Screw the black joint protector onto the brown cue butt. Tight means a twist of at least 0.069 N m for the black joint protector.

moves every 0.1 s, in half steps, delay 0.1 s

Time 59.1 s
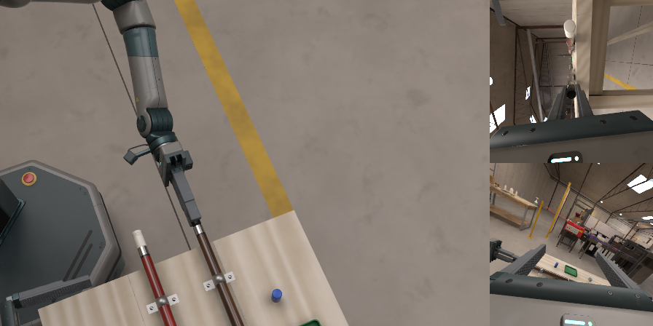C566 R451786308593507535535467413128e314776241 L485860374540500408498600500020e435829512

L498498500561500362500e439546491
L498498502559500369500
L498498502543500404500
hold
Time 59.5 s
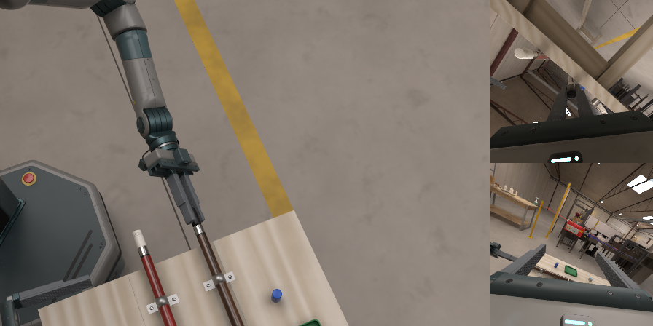C566 R451786308593507535535467413128e314776241 L485860374540500408566569529020e426835511

hold
L498498502503500493500
hold
hold
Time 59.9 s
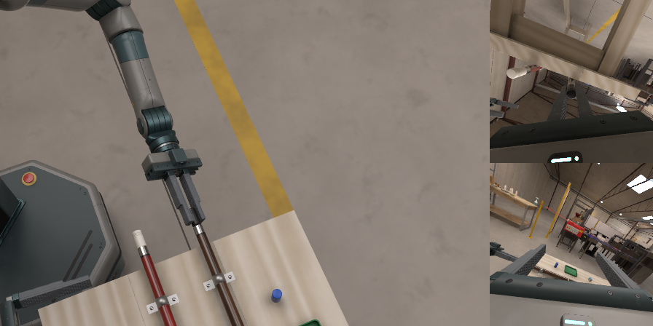C566 R451786308593507535535467413128e314776241 L485860374540500408580548535020e424836511

hold
L498498502482500542510
L498498502463500586509
L500498502448500622500
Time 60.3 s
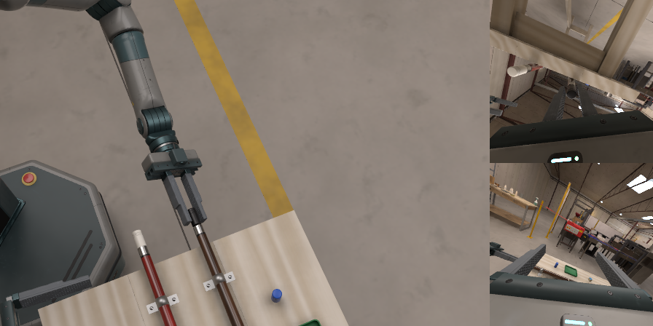C566 R451786308593507535535467413128e314776241 L485860374540500408575557533030e425836511

L498500500442500633500
L500498500440500635500
L498500502441500637500
L498498502441500637500
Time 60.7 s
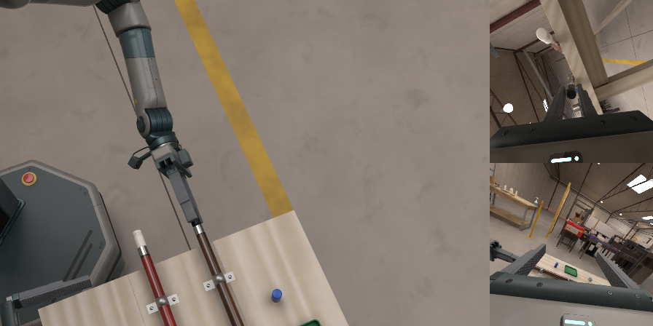C566 R451786308593507535535467413128e315776241 L485860374540500408515599507029e431831512

L498498502441500637500
L498498502441500637500
L498498500441500637500
L500498502441500637500
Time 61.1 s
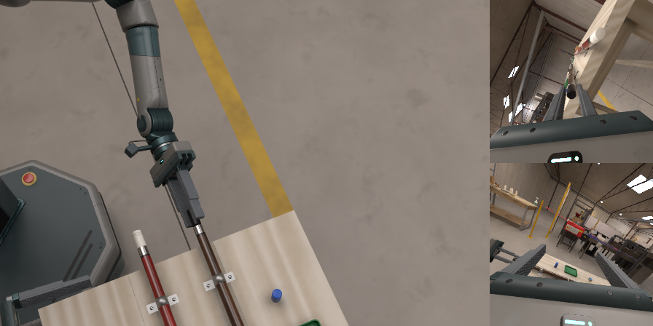C566 R451786308593507535535467413128e314776241 L485860374540501408443579476029e438826512

L500498500441500637500
L500498502439500638500
L498498500439500638500
L498498502439500638500
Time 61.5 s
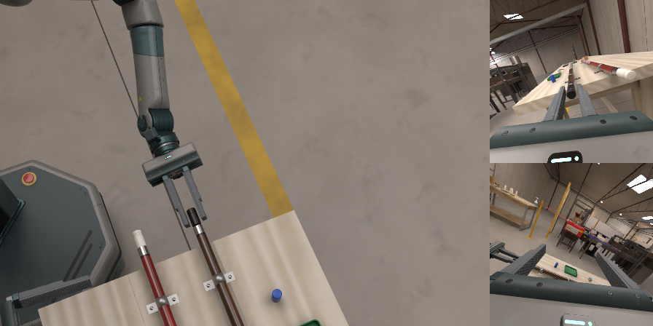C566 R451786308593507535535467413128e314776241 L485860374540500408408507461029e442823511

L498498502441500637500
L500498502441500637500
L498498500441500637500
L498498500439500638500
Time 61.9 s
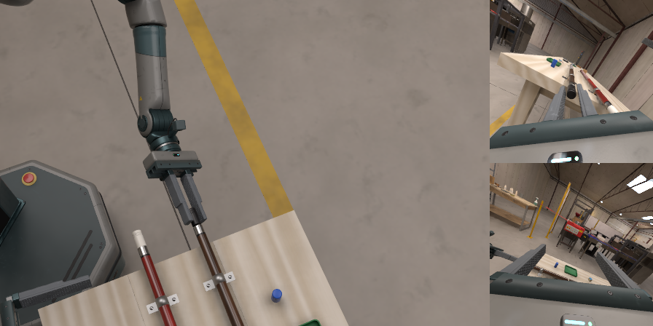C566 R451786308593507535535467413128e314776241 L485860375540500408434431471029e445821511

L498498500439498638500
L498498502439500640500
L498498502441500639500
L500498502441500637500e515488495
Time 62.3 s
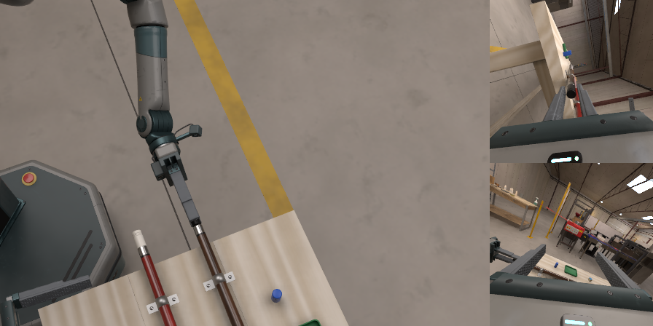C566 R451786308593507535535467413128e314776241 L485860374540500408503400502029e446820510

L500498500441500637500
L498500500441500637500
L498498500439500638500
L498498502439500638500
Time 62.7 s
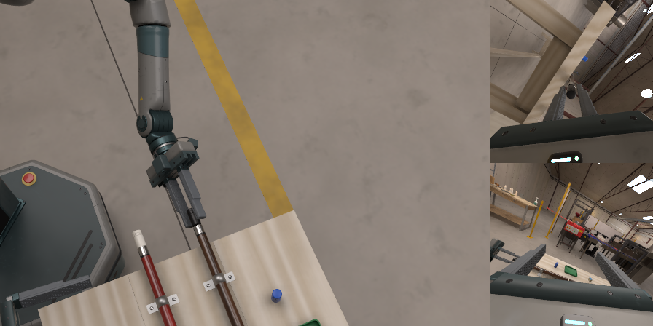C566 R451786308593507535535467413128e314776241 L485860374540500409570435531029e448818510

L498498502446500624486
L498498502477500553500
L498498502513500471500e504498497
L498498502541500405500
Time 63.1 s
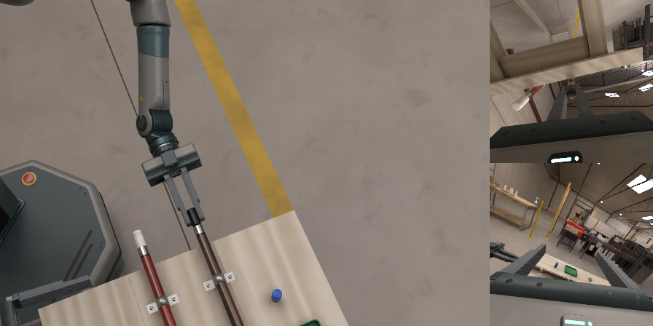C566 R451786308593507535535467413128e314776241 L485860374541500409591490540020e449818509

L498498502556500375494
L498498500560500365500
L498498500559500363500
L498498502559500363500
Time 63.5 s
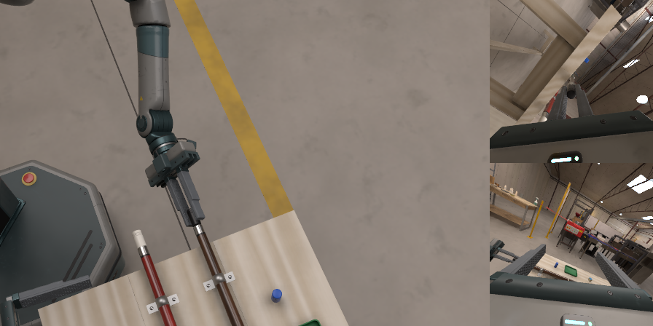C566 R451786308593507535535467413128e314776241 L485860374540500409562427527020e448818510

L498498502559500363500e496504501
L498498502559500363500
L498498502561500360500
L498498500561500360500
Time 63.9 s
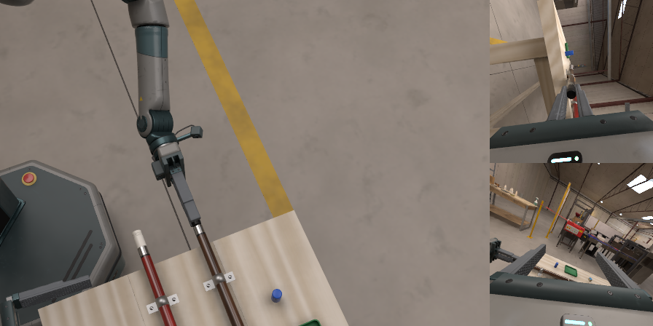C566 R451786308593507535535467413128e314776241 L485860374540500408492400497020e447819510

L498498500561500362500
L498498500559500363500
L498498502559500363500e490508502
L498498502561500362500
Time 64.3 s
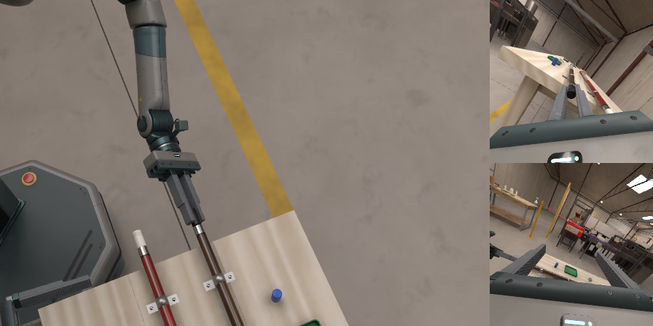C566 R451786308593507535535467413128e314776241 L485860374540500408427440468020e445821511

L498498502561500360500
L498498500561500360500
L498498500561500362500
L498498500559500363500
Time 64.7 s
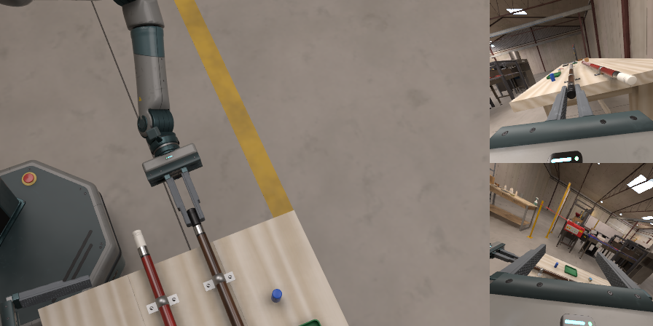C566 R451786308593507535535467413128e314776241 L485860374540500408410519461020e442823511

L498498502561500362500
L498498502561500362500
L498498502561500362500
L498498502561500362500e471524499
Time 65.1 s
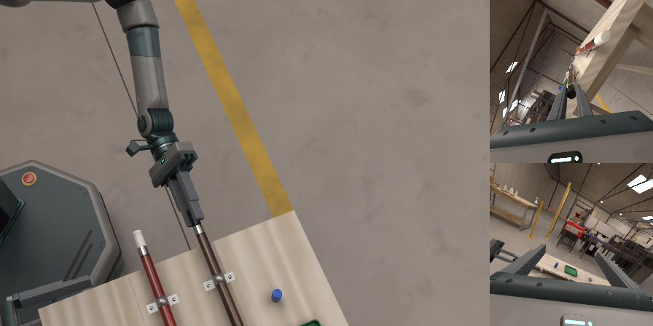C566 R451786308593507535535467413128e314776241 L485860374540500408453586480020e438826512

L498498500561500362500
L498498500561500362500
L498498500561500362500e452538495
L498498500561500362500e441546491
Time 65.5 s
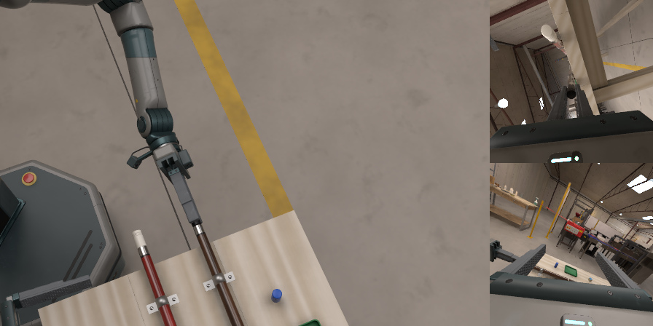C566 R451786308593507535535467413128e314776241 L485860374540501408527596512020e433830512

L498498502557500369500
L498498502543500404500
hold
hold
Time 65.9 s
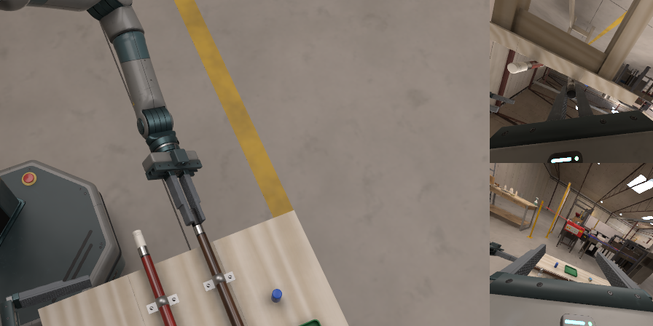C566 R451786308593507535535467413128e314776241 L485860374540501408578553534020e425836511

hold
hold
hold
L498498502482500542510
L498498502463500584509
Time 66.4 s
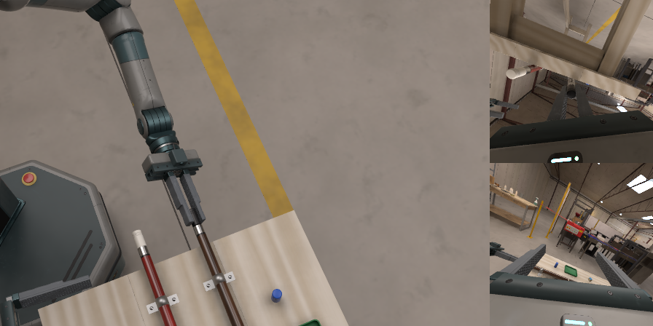C566 R451786308593507535535467413128e314776241 L485860374540501408580548535020e424837511

L500498502447500620500
L500500502444500633500
L500500502441500637500
L498500502441500637500
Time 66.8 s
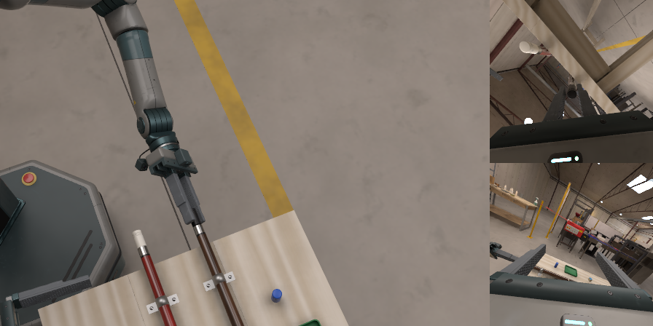C566 R451786308593507535535467413128e314776241 L485860374540500408543588519029e430833511

L498498500441500637500
L498498502441500637500
L498498502441500637500
L498498502441500637500
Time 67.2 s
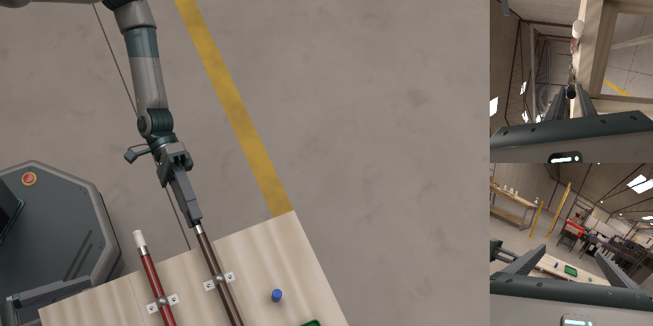C566 R451786308593507535535467413128e315776241 L485860374540501408468594487029e437827512

L498498500441500637500
L500498502439500638500
L500498502439500638500
L498498502439500638500
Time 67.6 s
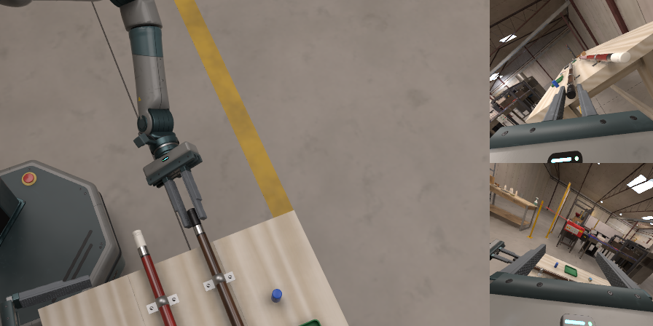C566 R451786308593507535535467413128e314776241 L485860374540500408415538463029e441824511

L498496500441500637500
L498498500441500637500
L500496500441500637500
L498500502439500638500
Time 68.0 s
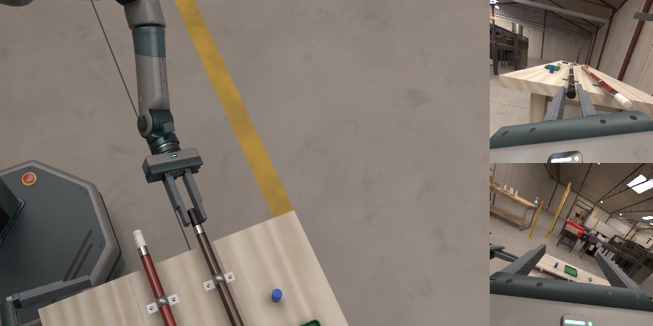C566 R451786308593507535535467413128e314776241 L485860374540500408417457464029e444822511

L500498502439500640500
L498500502439500640500
L500498502441500637500
L498500500441500637500e513490493
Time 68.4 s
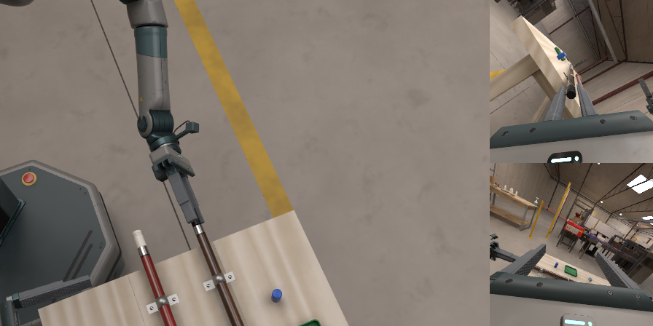C566 R451786308593507535535467413128e314776241 L485860374540499408474404489029e446820510

L498498500441500637500
L498498500441500637500
L498498502441500637500
L498498502441500637500
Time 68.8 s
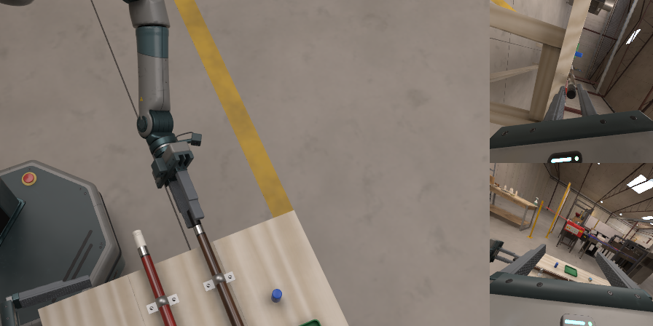C566 R451786308593507535535467413128e314776241 L485860374540500408548415521029e448819509

L498498502439500640500
L498498500447500626486
L500498500477500553500e507496497
L500498500513500471500
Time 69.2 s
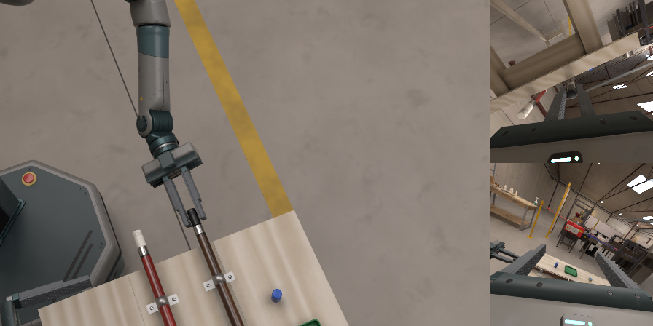C566 R451786308593507535535467413128e314776241 L485860374540500409590481540021e448818509

L500498500541500405500
L500498500553500374494
L500498500560500365500e496506499
L500498500559500363500
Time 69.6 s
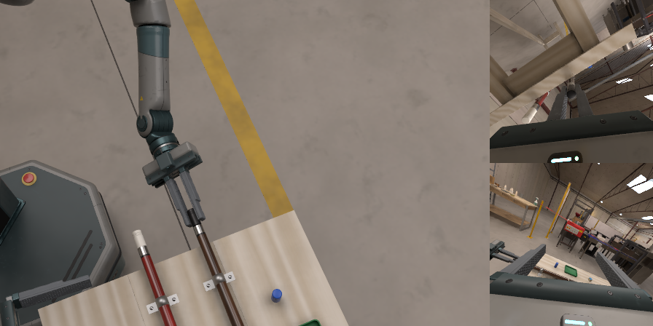C566 R451785308593507535535467413128e314776241 L485860374540500408580451535020e448818509

L500498500559500363500
L500498500559500361500
L498498500559500361500e494506499
L498498500561500360500
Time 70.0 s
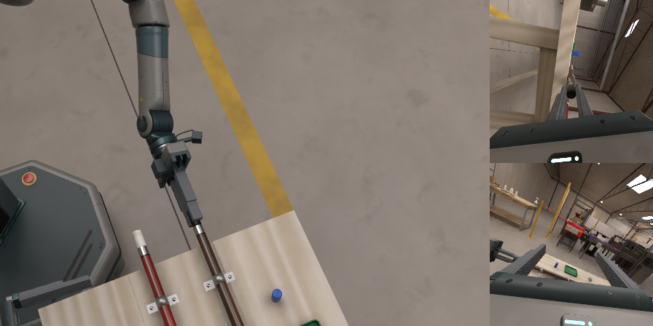C566 R451786308593507535535467413128e314776241 L485860374540500408521403509020e447819510

L498498500561500362500
L498498500559500363500
L498498500559500363500
L498498500559500363500
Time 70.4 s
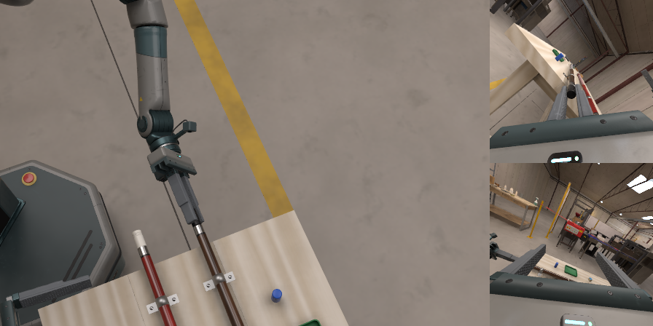C566 R451786308593507535535467413128e314776241 L485860374540500408447418477020e445820510

L498498500561500362500e490510502
L498498500561500360500
L498498500561500360500
L498498500561500362500
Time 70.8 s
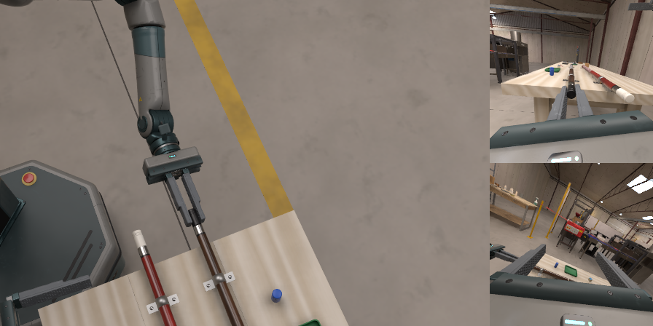C566 R451786308593507535535467413128e314776241 L485860374540500408409488461020e443822511

L498498500561500362500
L500498500561500362500
L500498500561500362500
L500498500561500362500
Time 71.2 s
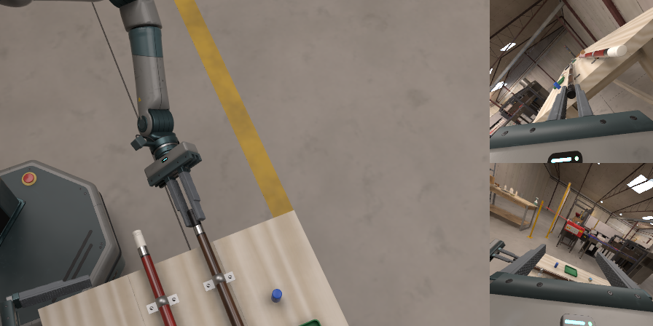C566 R451785308593507535535467413128e314776241 L485860374540500408431566470020e440825511

L500498500561500362500
L500498500561500362500
L500498500561500362500
L498498500561500362500
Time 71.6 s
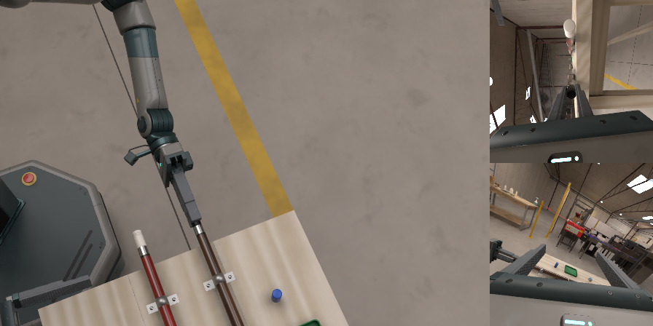C566 R451786308593507535535467413128e314776241 L485860374540501408498600500020e434829512

L498498500561500362500e443544490
L500498500557500369500
L500498500541500405500
L500498502524500447500
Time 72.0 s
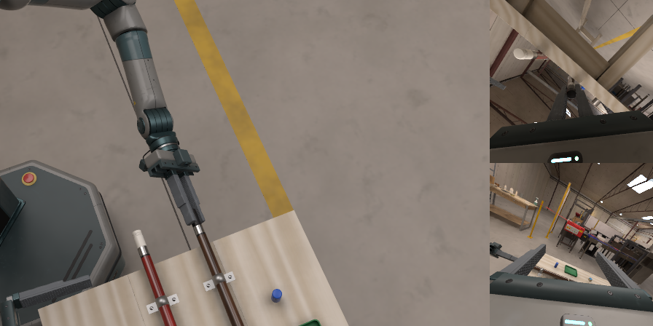C566 R451786308593507535535467413128e314776241 L485860374540501408567569529020e427835511

hold
hold
hold
hold
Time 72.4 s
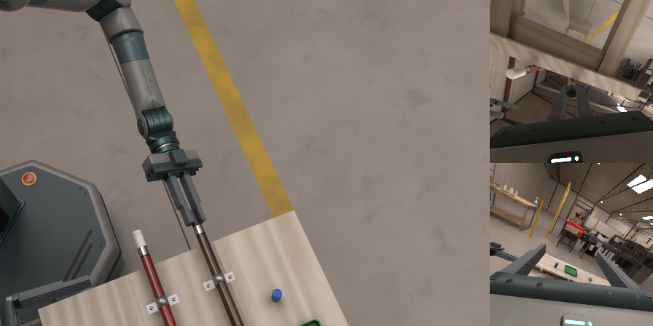C566 R451786308593507535535467413128e314776241 L485860374540501408580548535020e425837511

L500498500482498542510
L498498500463498584509
L498498500447500620500
L498500502442500633500
